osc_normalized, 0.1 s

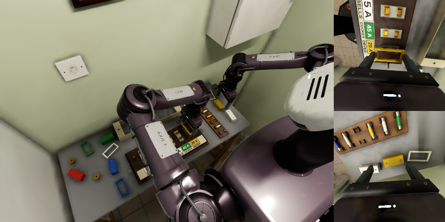R 456 -321 928, 1 -1 -100, 98 -20 1, 93. L 406 -42 945, 0 0 -100, 100 0 0, 81. Base. Camera 83 298 1734, 48 -30 -82, -51 -86 2

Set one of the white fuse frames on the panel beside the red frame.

[0.080, -0.013, -0.019, 0.005, 0.002, -0.017, -0.69, -0.003, -0.004, -0.021, 0.000, 0.000, 0.000, -0.39, 0.000, 0.000, 0.000]
